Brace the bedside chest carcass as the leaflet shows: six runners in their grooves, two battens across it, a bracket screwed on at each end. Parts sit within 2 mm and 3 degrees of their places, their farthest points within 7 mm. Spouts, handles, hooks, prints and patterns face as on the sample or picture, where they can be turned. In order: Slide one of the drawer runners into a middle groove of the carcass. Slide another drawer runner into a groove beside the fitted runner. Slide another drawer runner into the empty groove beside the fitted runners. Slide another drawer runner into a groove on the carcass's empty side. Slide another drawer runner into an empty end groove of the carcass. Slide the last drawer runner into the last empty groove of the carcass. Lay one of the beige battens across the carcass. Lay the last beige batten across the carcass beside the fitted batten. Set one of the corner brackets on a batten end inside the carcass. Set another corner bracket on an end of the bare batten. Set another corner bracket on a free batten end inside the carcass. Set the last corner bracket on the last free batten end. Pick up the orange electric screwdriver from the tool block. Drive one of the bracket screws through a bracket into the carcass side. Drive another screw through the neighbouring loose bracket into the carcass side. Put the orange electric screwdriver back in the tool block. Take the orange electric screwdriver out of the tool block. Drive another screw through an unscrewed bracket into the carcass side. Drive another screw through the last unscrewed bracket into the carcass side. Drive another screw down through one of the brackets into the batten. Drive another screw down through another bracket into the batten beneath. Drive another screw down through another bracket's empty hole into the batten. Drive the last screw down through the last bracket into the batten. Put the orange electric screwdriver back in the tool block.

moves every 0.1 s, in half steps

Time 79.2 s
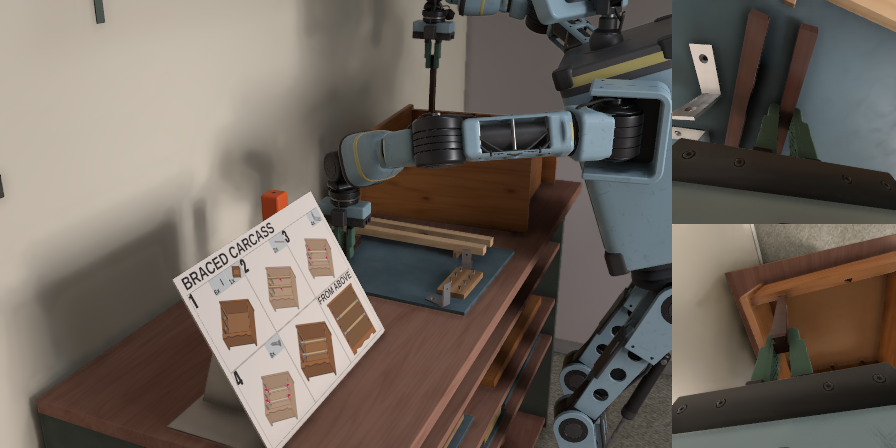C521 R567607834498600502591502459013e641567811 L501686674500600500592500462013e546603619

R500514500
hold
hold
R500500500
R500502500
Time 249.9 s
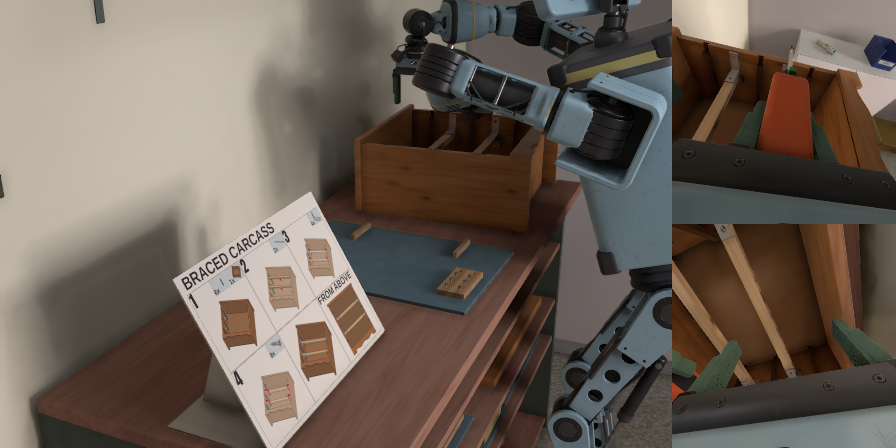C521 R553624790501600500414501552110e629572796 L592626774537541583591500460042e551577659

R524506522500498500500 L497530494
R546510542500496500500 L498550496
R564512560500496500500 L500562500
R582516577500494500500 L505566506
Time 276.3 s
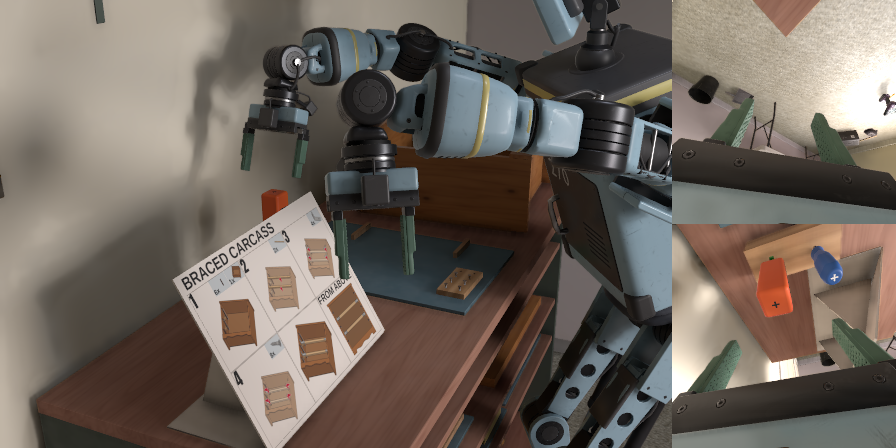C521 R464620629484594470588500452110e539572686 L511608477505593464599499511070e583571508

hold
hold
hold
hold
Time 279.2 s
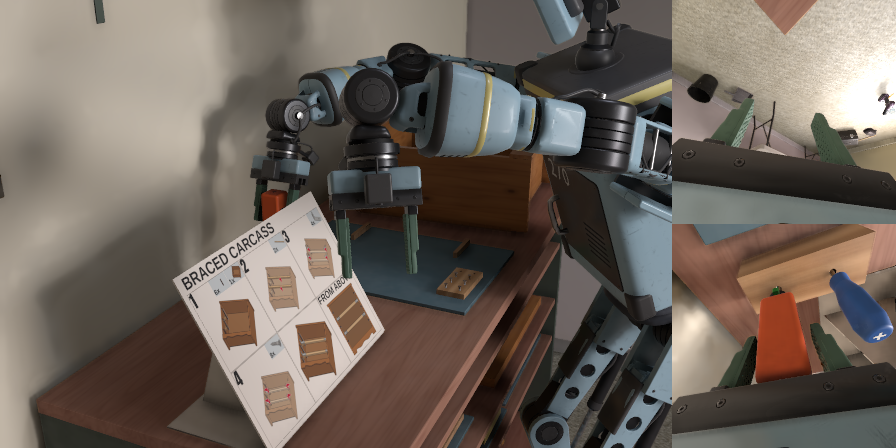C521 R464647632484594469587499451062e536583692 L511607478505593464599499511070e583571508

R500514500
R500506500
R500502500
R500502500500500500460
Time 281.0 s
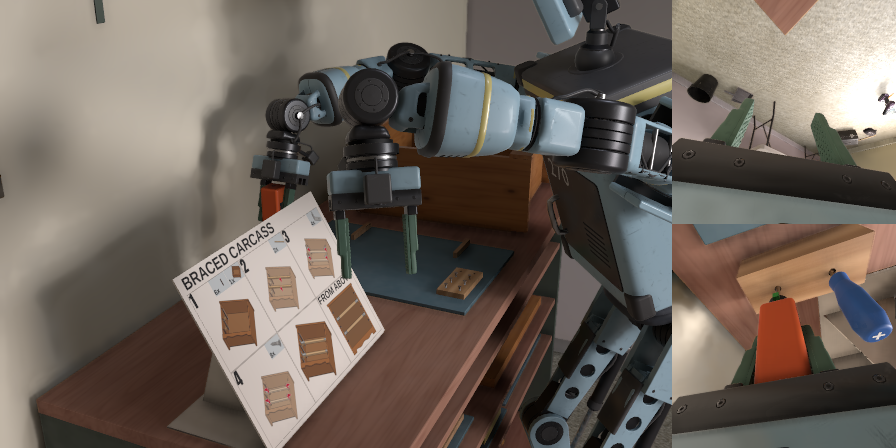C521 R464645631484594469587499451042e536583692 L511607478505593464599499511070e583571508

R500432502
R502424502500498502500
R514424499504486504500
R530432497511472507500
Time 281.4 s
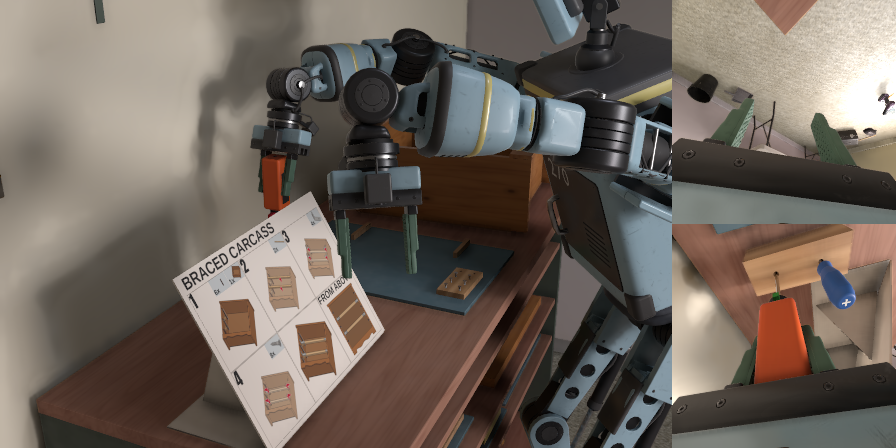C521 R466629632484594470591502458042e538575692 L511607478505593464599499511070e583571508

R548442495517454510500
R564454496521436512500
R576466495525424514500
R584474494527418513500e520458516
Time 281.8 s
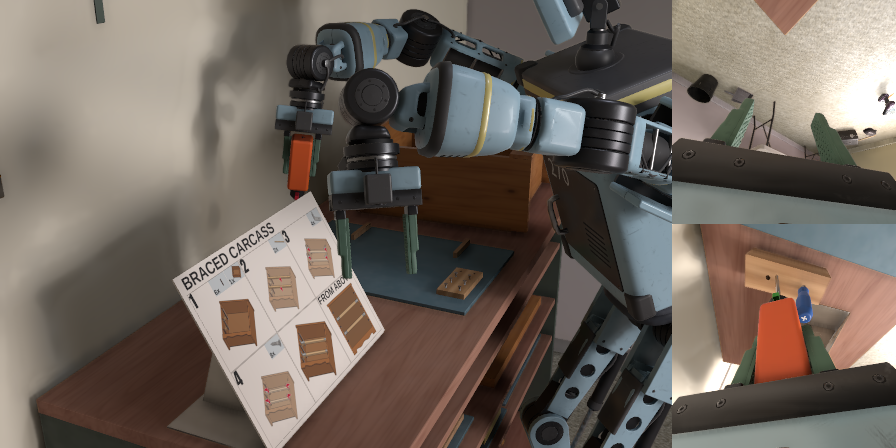C521 R481620631487597479599515508042e542566696 L511607478505593464599499511070e583571508

R588484492527414509500e519464512
R588492492525412508500e515470507
R588494494525412506500e513478509
R590498493524414502500e509486505
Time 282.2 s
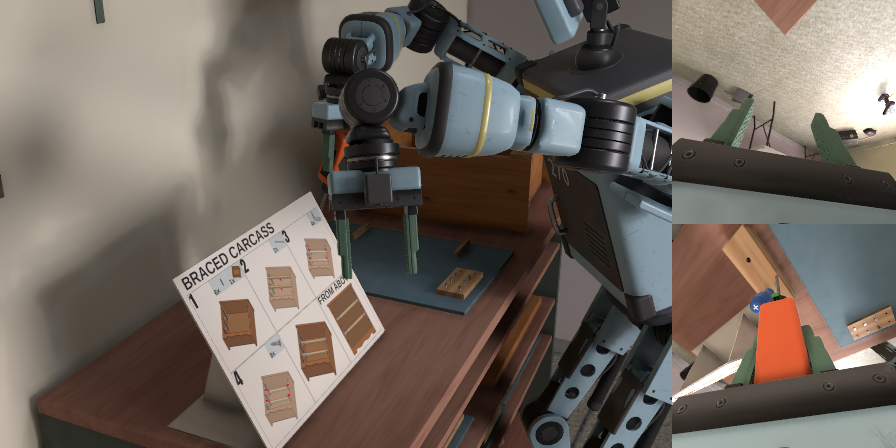C521 R500618629492599492570512570042e545559699 L511608478505593464599499511070e583571508

R590500493522414498500e506488497
R590500491522412496500
R590510493522412494500
R586512492519412490500
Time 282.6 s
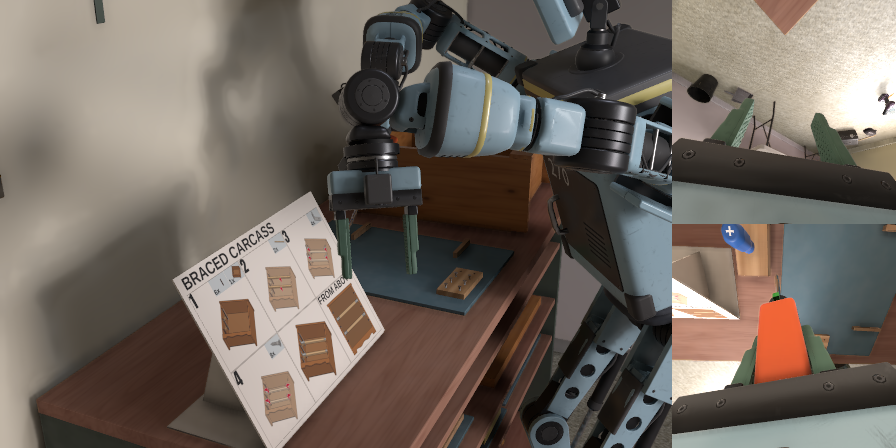C521 R520620628496600505511495599042e546557698 L511607478505593464599499511070e583571508

R586518494517412486500
R586522494517412484500
R586524494516414482500e494508474
R586524494516414480500e493510469
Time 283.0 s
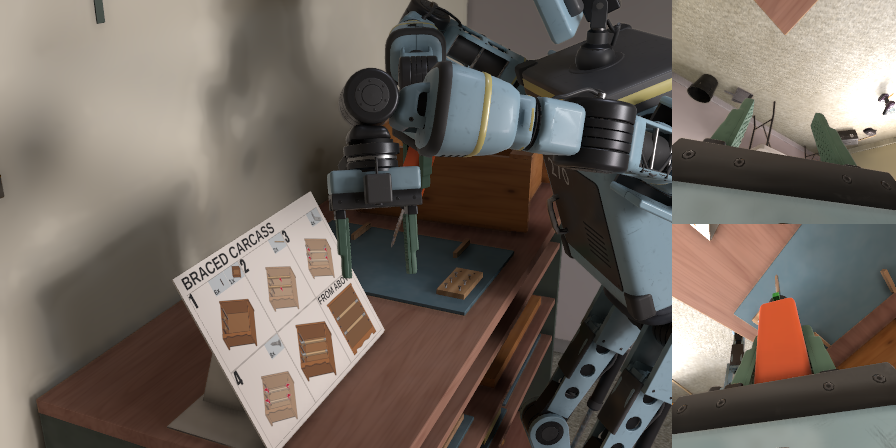C521 R539625627501598518446485583042e545559694 L511607478505593464599499511070e583571508

R586524492514414477500e490518463
R584526494513416473500e488524461
R576526495512424475500
R564530494508436477500
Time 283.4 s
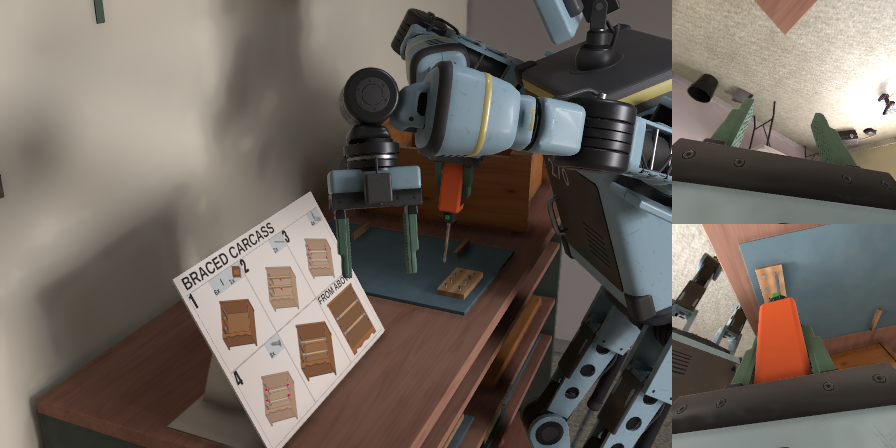C521 R556631625505595530407493535042e543563685 L511607478505593464599499511070e583571508

R548534497506454481500
R530528497503470488500
R514520499502486496500
R504512500
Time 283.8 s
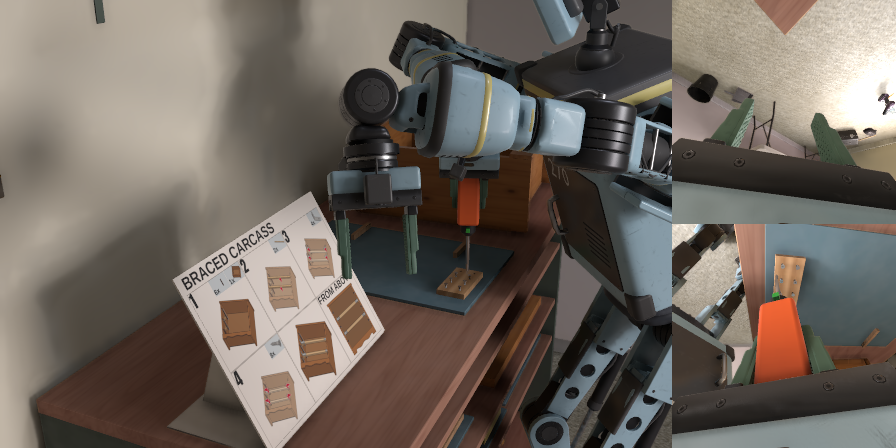C521 R562637625506594534401500516042e541569680 L511607478505593464599499511070e583571508

hold
hold
hold
R494496497
R487496495
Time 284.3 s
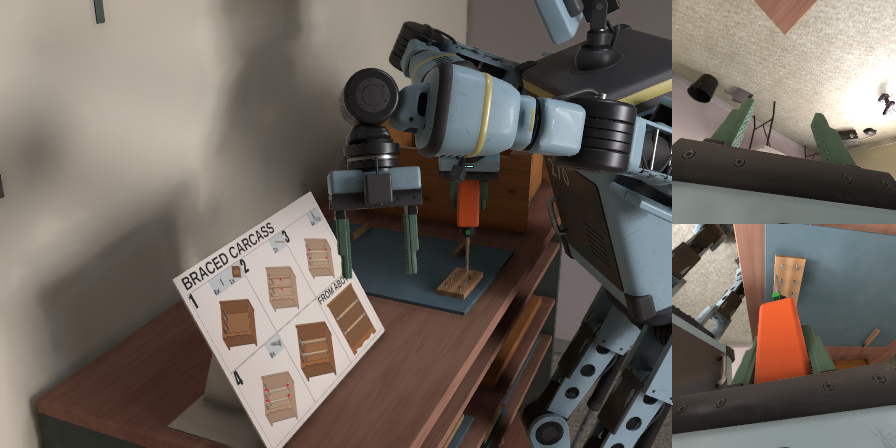C521 R561637625506594534401500517042e541569679 L511607478505593464599499511070e583571508

R483496492
R481496492
R485496493
R491496495
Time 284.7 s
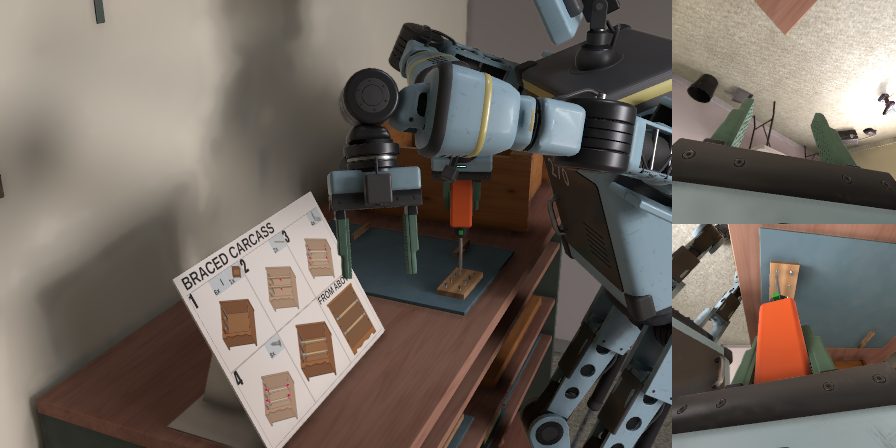C521 R557637623506594534401500517042e541570679 L511607478505593464599499511070e583571508

hold
R498498500
hold
hold
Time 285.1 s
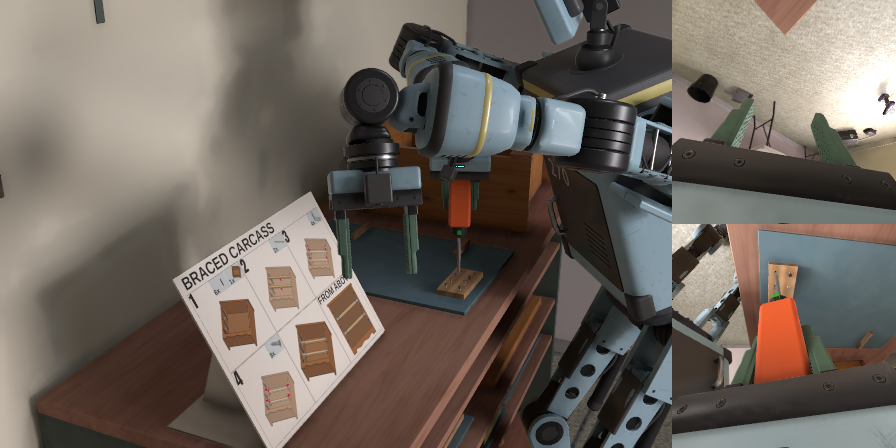C521 R557637623506594534401500517042e541570679 L511607478505593464599499511070e583571508

R502502500
R502508502
R502514504
R503518508
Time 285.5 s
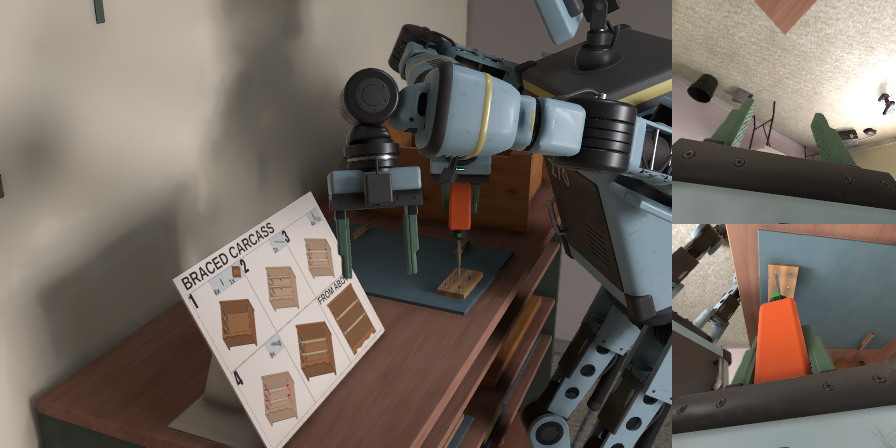C521 R557639623506594534401500517042e540571679 L511607478505593464599499511070e583571508

R505518508
R502514504
R500506502
hold
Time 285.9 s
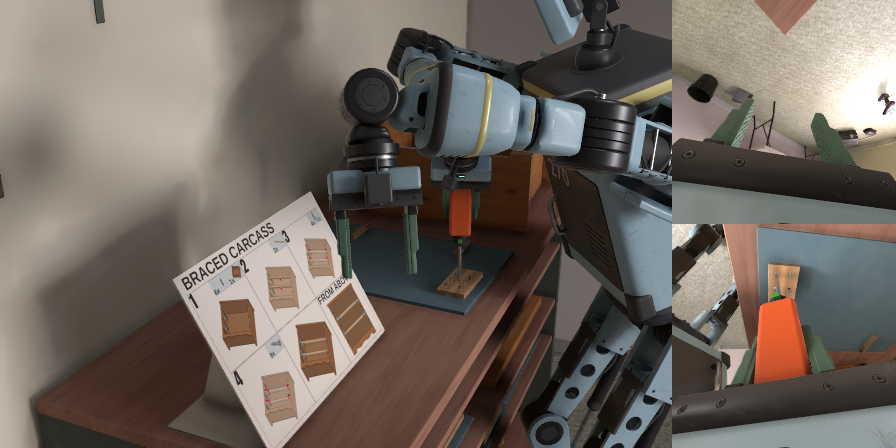C521 R558642625506594534401500517042e539572679 L511607478505593464599499511070e583571508

hold
R502494500
R502488500
R500484500
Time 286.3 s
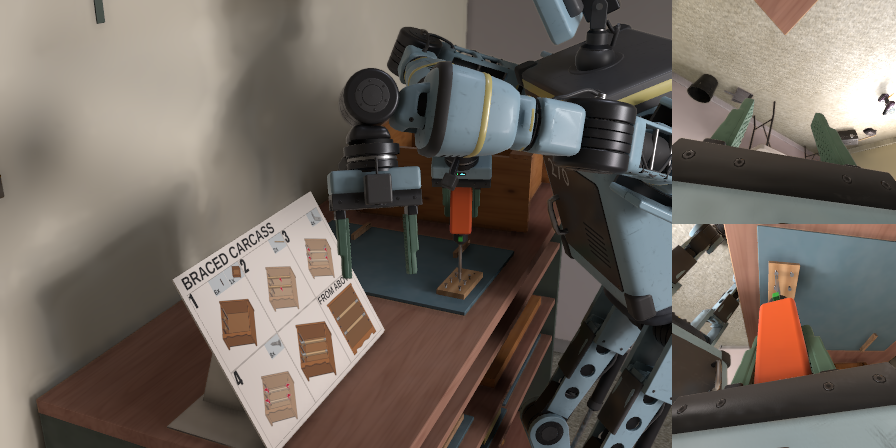C521 R558641625506594534401500517042e540572680 L511607478505593464599499511070e583571508

R500482500
R500484500
R500488500
hold
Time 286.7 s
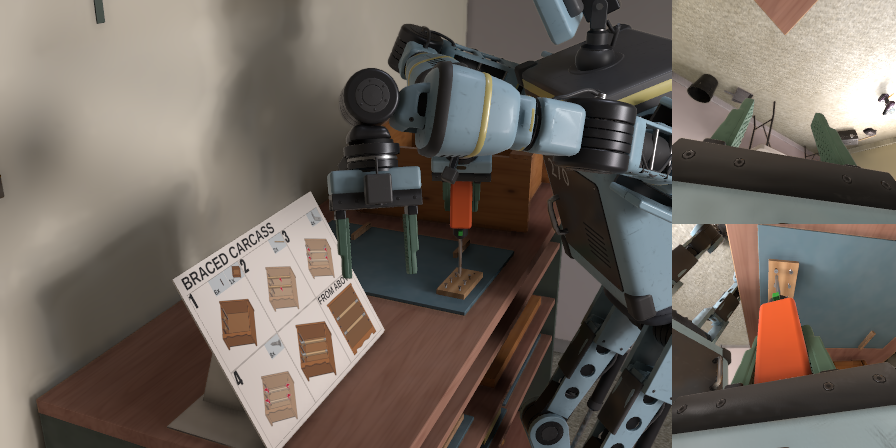C521 R558638625506594534401500517042e540570680 L511607478505593464599499511070e583571508

hold
hold
R500502498
R500506498
R500512500
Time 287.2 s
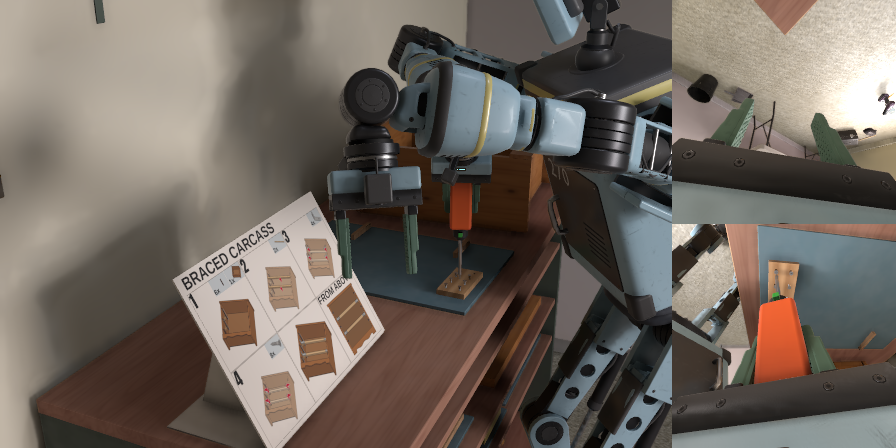C521 R558639624506594534401500517042e540571680 L511607478505593464599499511070e583571508

R500514500e500502498
R500514500e500504496
R500508500e500502498
R502506500e498502502
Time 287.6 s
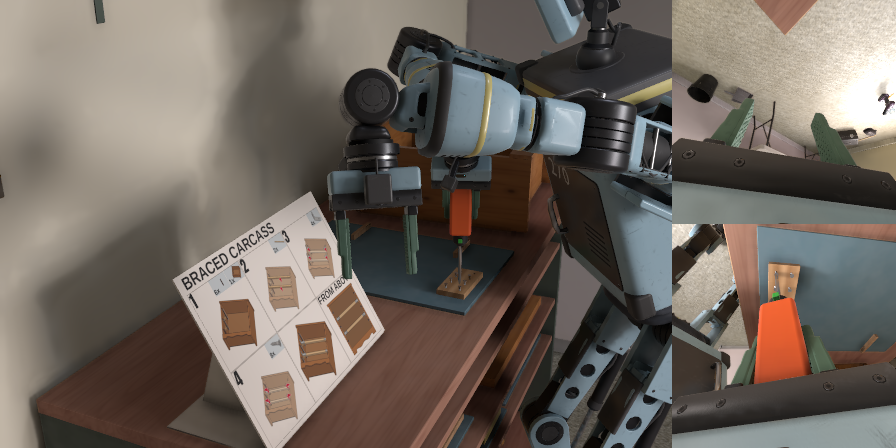C521 R558642625506594534401500517042e540572679 L511608478505593464599499511070e583571508

Re500498500
hold
R500496500
hold
